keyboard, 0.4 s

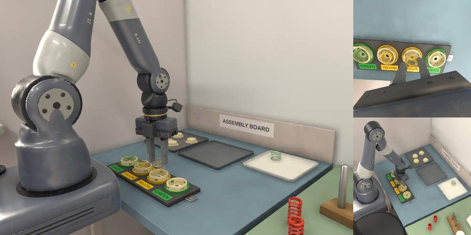R -64 291 739, 0 100 1, 88 0 -47, 31. Base. Camera 365, -1 23 97, 100 4 0

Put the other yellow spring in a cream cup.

> a1 f2 x3
